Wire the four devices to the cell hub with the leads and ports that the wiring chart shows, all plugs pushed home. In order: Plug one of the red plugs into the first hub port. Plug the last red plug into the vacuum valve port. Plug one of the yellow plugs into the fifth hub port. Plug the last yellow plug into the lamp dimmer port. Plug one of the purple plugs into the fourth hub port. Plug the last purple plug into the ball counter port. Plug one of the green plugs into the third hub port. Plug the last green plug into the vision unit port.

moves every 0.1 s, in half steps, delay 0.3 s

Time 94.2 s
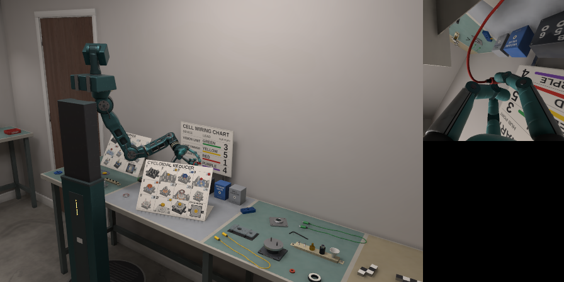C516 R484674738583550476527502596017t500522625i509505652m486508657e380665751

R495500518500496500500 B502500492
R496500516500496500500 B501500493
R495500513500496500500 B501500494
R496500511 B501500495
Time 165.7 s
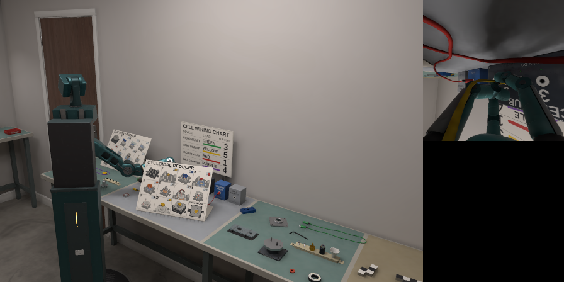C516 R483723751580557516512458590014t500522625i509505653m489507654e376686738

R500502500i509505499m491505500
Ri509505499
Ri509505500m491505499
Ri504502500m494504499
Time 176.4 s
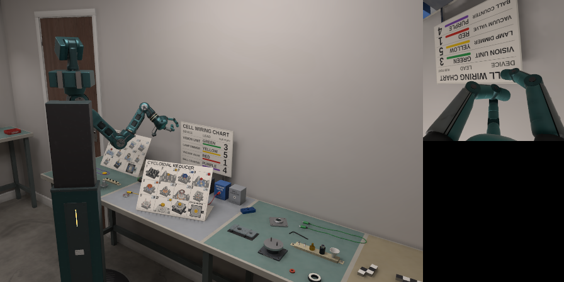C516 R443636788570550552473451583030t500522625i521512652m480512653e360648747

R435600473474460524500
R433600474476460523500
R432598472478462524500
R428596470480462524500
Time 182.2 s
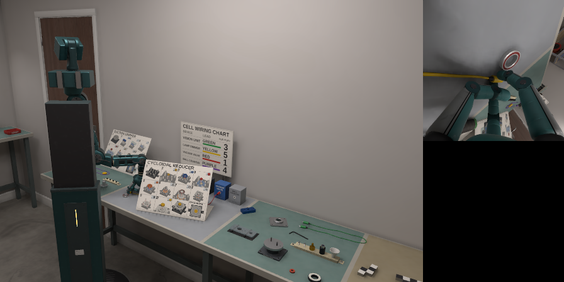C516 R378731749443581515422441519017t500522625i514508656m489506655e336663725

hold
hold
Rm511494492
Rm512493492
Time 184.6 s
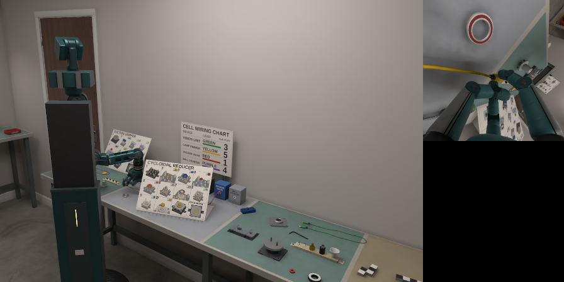C516 R372719758446576536435435540017t500522625i516509657m492505651e330665723

R510478502503522503500
hold
hold
hold
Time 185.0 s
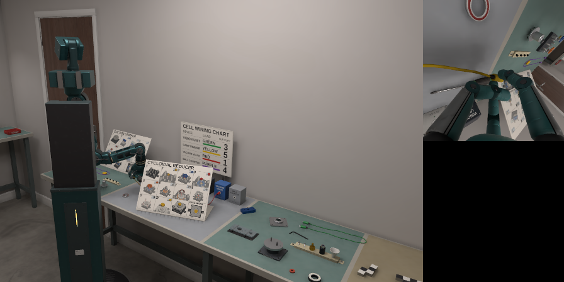C516 R383708759462574555451433556017t500522625i516509657m492505651e333664722

R511506511497512501500
R519512524493528502500
R520520538490538503500
R521526547489542502500
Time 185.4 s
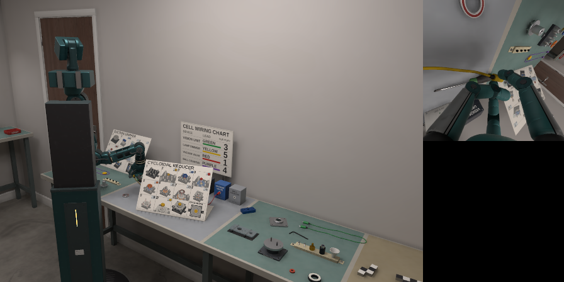C516 R383708759463574556452433557017t500522625i516509657m492505651e333664723

R537524549487550499500
R560516549488556493500
R594500545491564486500
R618486539493568480500
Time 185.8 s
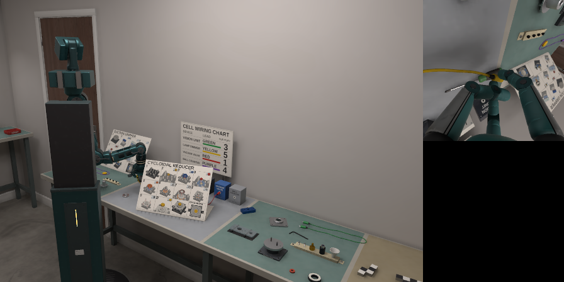C516 R388712767478578559471437572017t500522625i516509657m492505651e335663726

R615482536495566479500
R598484536495562479500
R573490533496556481500
R553496529498550484500
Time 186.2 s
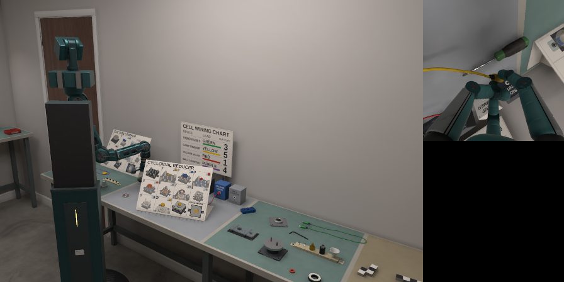C516 R413711777518582555505444583017t500522625i516509657m492505651e344660732

R537500521498542489500
R527498515499532491500
R516498508500518494500
R506500502
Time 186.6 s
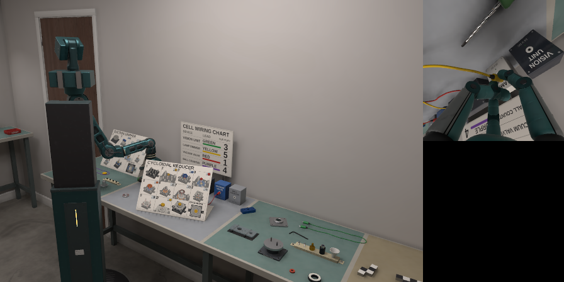C516 R425710782543580543526444578016t500522625i516509657m492505651e349657739

hold
hold
R502506501497498501500
R506512502497496503500
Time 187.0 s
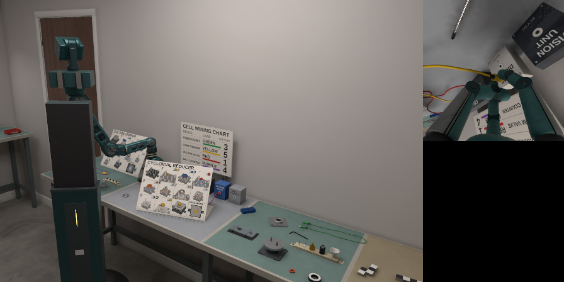C516 R429710784550578537533443575017t500522625i516509657m492505651e350656740

R510522506495492502500
R513532505492488503500
R513536505492486503500
R510532506494490504500
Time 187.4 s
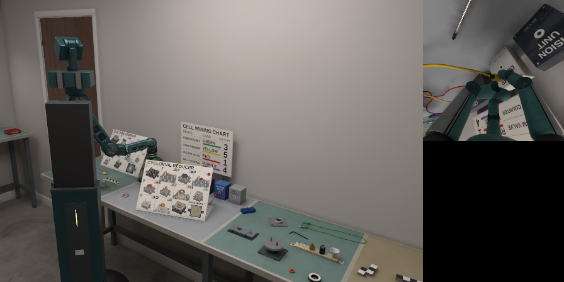C516 R429712784549579537532444577017t500522625i516509657m492505651e352654741

R509526505497494503500
R507518505
R503510503500498500500
R501504503
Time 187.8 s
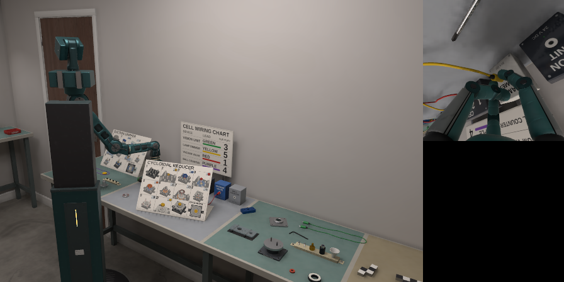C516 R432719785543582537527449582017t500522625i516509657m492505651e357651744

hold
R502498501
hold
hold
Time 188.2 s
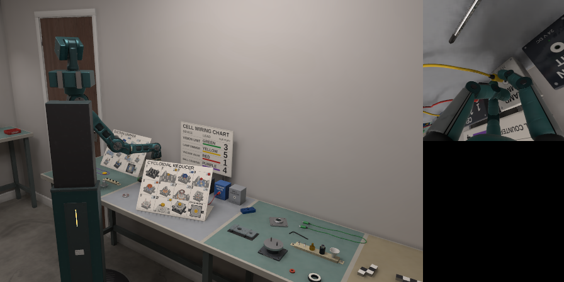C516 R433721786543582537526449582017t500522625i516509657m492505651e358650745

R501500503
R502500505
R505500508
R506500511
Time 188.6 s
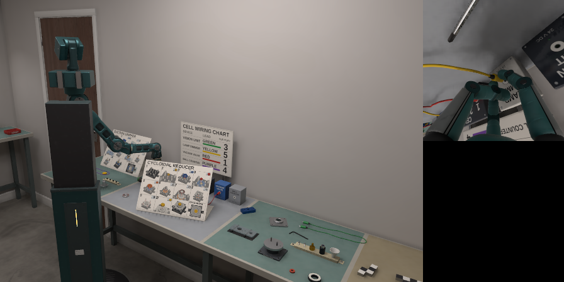C516 R433721786543582537526449582017t500522625i516509657m492505651e358650745

R506500511
R505498508
R503498508501498498500
hold
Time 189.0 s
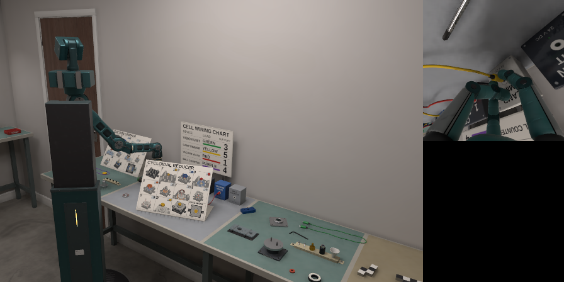C516 R434721788543583537526450582016t500522625i516509657m492505651e360648747

hold
hold
Ri504502501m491505500
Ri508505500
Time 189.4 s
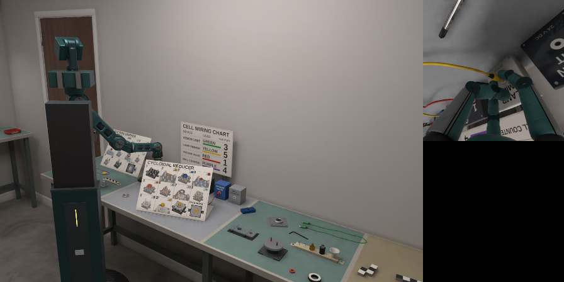C516 R434721788543582537525449582016t500522625i516509657m492504651e360647747

Ri509505499m491505499
R500500500i508504499m492505501
Ri503502497m497502501
Ri500500497
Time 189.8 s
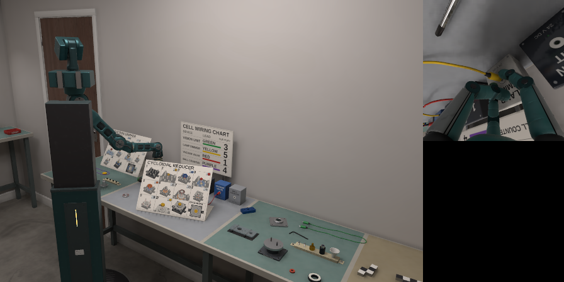C516 R435721789543582538525449582026t500522625i521512657m485509651e361647747

Rm501499501
Ri500500498
hold
hold
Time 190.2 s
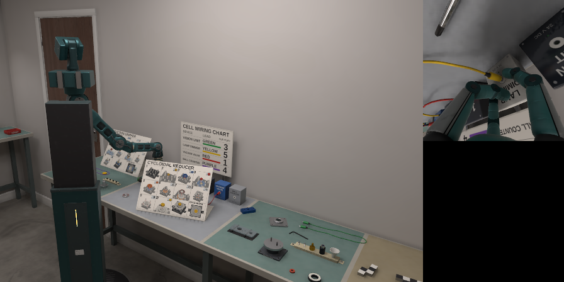C516 R435721789543582538525449582030t500522625i523513653m482510652e361647747

hold
hold
R496504494503504499500
R493508491505508498500
R489514485507514498500
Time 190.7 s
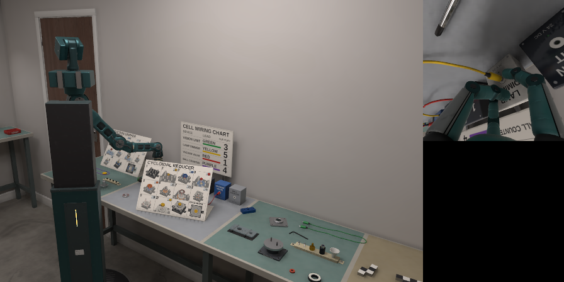C516 R435721789543582538525449582029t500522625i523514653m483510652e361647747

R488514482508516497500
R488514482506514496500
R492510488503510497500
R496506494503506499500
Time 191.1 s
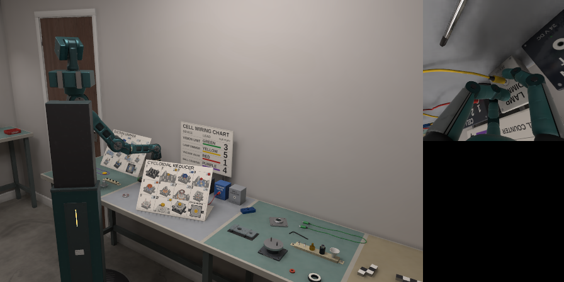C516 R433723786547580537531445578030t500522625i523514653m483510652e357651744

hold
hold
hold
Ri491495502m508495501
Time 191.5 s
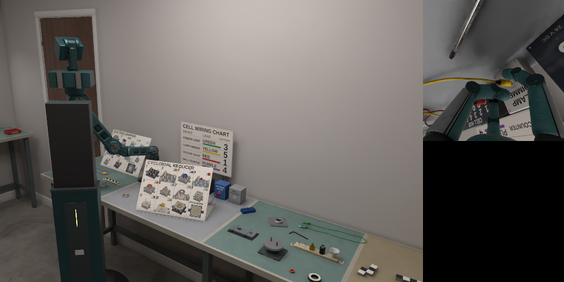C516 R431725784550578536534443575029t500522625i523514653m483510652e354653743

hold
Ri491495501
Ri490494498
Rm502499499
hold
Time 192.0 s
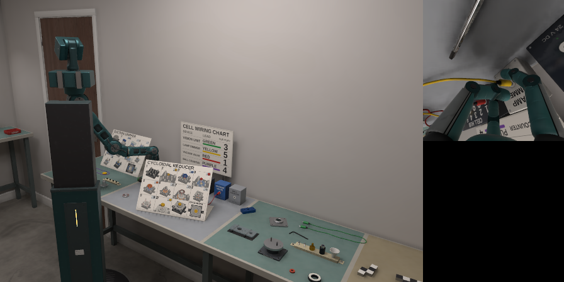C516 R432725784550578537534443575020t500522625i517510655m488507653e354653743

Ri496498499m502499499
Ri495497498m503498498
Ri493496497m504498498
Ri492496496m505497497
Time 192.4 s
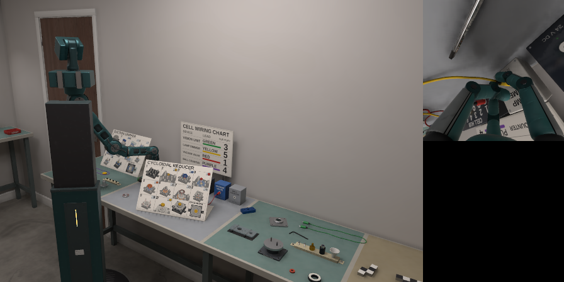C516 R432725785550578537534443575014t500522625i511506653m490506653e354653743

Ri492495495m506496497
Ri491495495m507496497
R500498500
R504496506
R506494513
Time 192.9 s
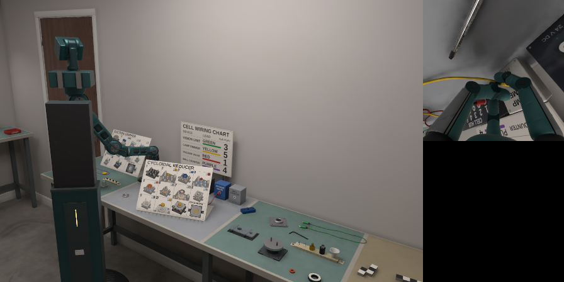C516 R432725785550578537534443575013t500522625i509505653m490506653e354653743

R508492518i500500499m501499500
R509488521m502499499
R510486523
R511488521m503498497
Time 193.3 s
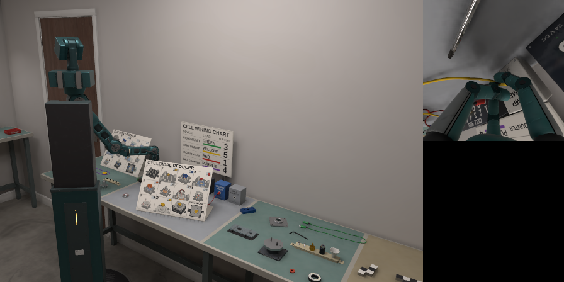C516 R432724785550579536535444575012t500522625i509505653m490506653e356652744

R510488523i499499501m504498497
R509486521
R508486518
R508484518
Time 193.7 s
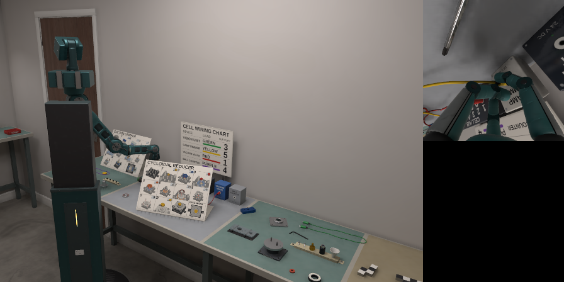C516 R432723787550579536535444575013t500522625i509505652m491505652e357651745

hold
hold
R511492517
R512496518
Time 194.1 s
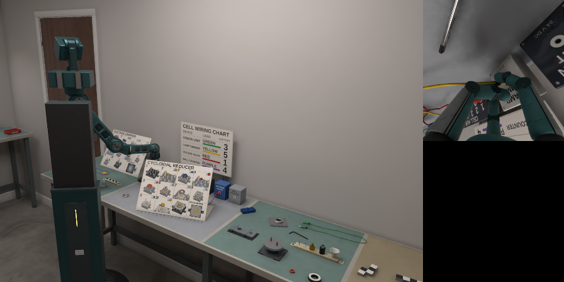C516 R432722787549580535536445575013t500522625i509505653m490506652e356651745

R513500516
R515504517
hold
R511498515
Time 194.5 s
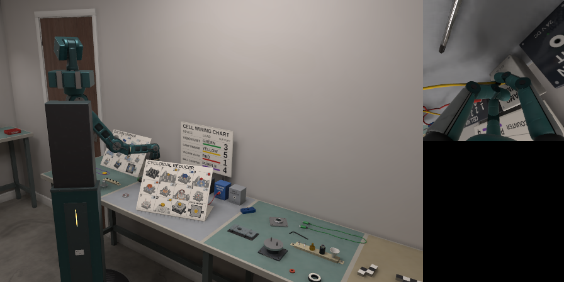C516 R432722787550579535535444575012t500522625i509505653m490506652e357650746

R509494510
R504496506
R500498500
R496498494
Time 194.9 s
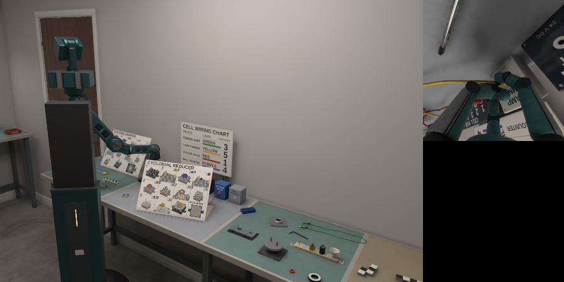C516 R432723787550579536535444575012t500522625i509505653m490506652e357650745

R496498494m502499500
Ri498499498
Ri496498497m504498501
Ri495497495m505497500
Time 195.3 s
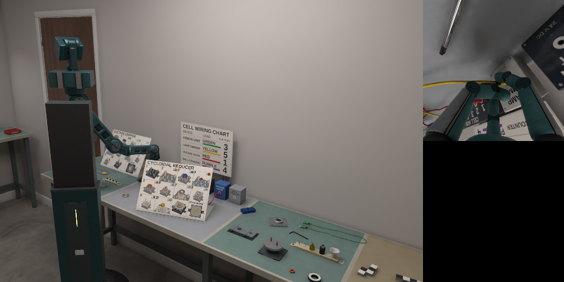C516 R432723787550578537534443575014t500522625i510506654m490506652e355652744

Ri494497495m506496499
Ri493496495m507496496
Ri509505499m491505500
hold
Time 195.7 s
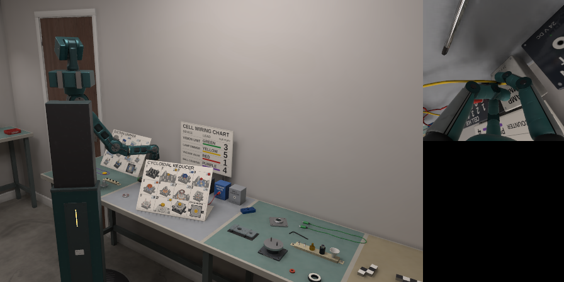C516 R432723786550578537534443575013t500522625i510506652m490506655e355652744

Ri509505499m491505499
Ri509505502m491505500
Ri504503502m496503499
Ri502501502
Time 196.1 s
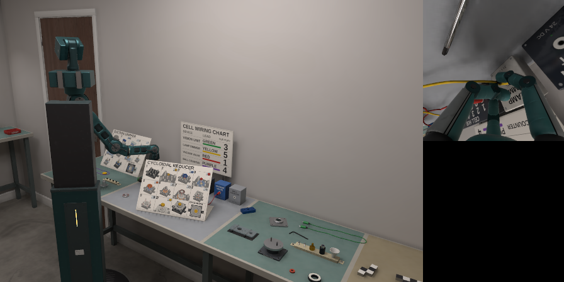C516 R432723786550578536534443575024t500522625i517510651m483510654e355652744

Rm500500499
hold
hold
hold
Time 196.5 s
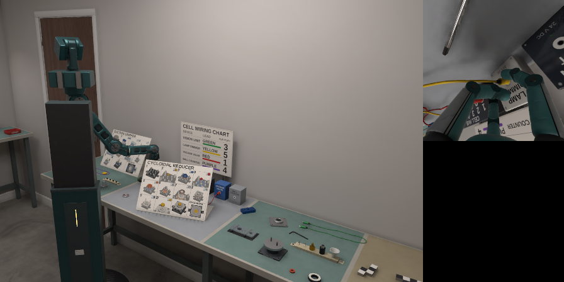C516 R432723786550578536534443575030t500522625i521512653m479512653e355652744

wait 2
R498496499
R494490500
R486482503500498500500
R476474508500494500500
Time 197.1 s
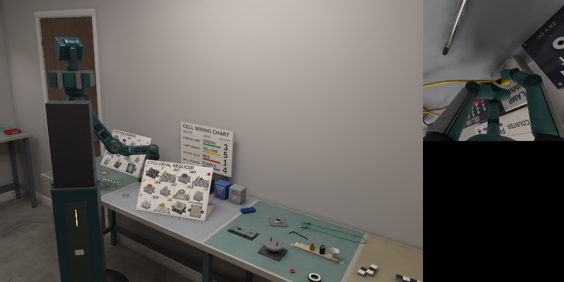C516 R432723786550578537534443575030t500522625i521512653m480512653e355652744

R456468519500488500500
R435466531502484501500
R415468542502478501500
R401472550503472503500
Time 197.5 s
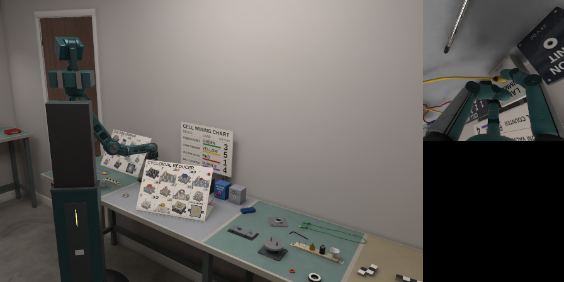C516 R428718787549578538532443576030t500522625i521512653m480512653e350655742

R394476553502468505500
R391482554502466507500
R389486554502464507500
R389488554503464508500
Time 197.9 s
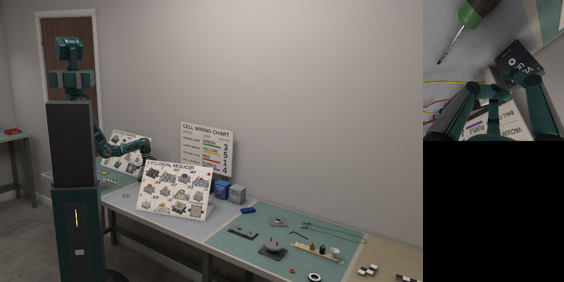C516 R409712797541578547520443579030t500522625i521512653m480512653e339660740

R390490552503464510500
R392492553503464510500
R390492552503464510500
R391490550503464508500
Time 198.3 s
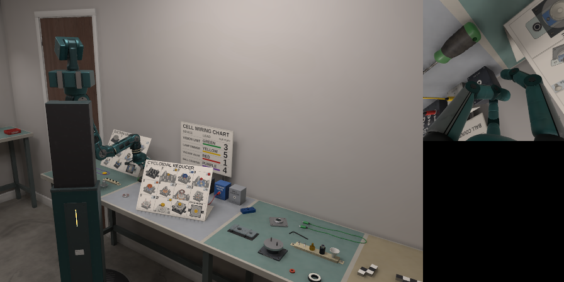C516 R382708810521580557500442581030t500522625i521512653m480512653e331662739

R389490549503464508500
R389490549503464508500
R388488547503464508500
R387486544502464507500
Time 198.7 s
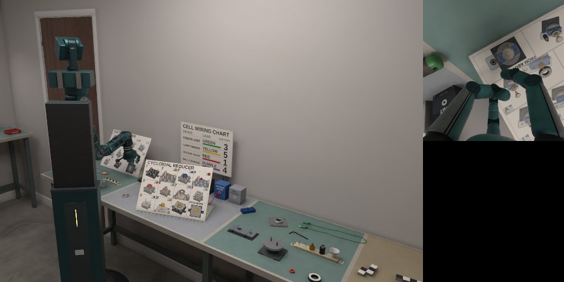C516 R361707820504579561484440579030t500522625i521512653m480512653e326662741

R387484542502464507500
R385484542503466508500
R384482539504468506500
R385480537502468505500
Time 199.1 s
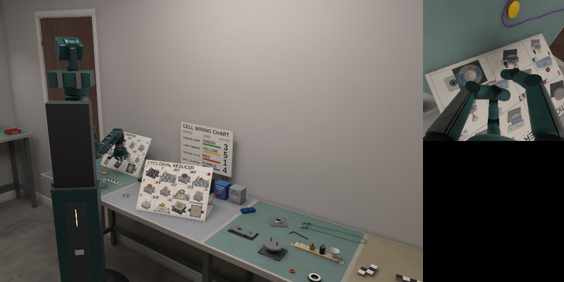C516 R337704830484578560467438571030t500522625i521512653m480512653e322661746

R384478535503468503500
R385476533503468503500
R383474530503470503500
R384472528503474503500
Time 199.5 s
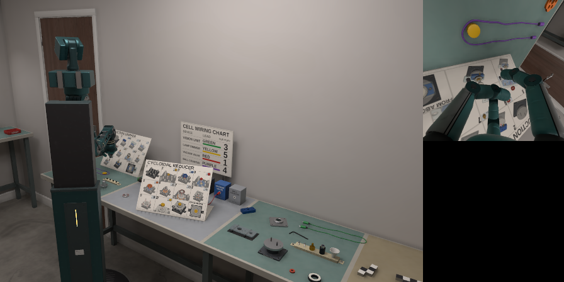C516 R312700838467576556454435561030t500522625i521512653m480512653e317659753

R382470527503474503500
R383470526503476503500
R384468524504478501500
R384464522504480500500
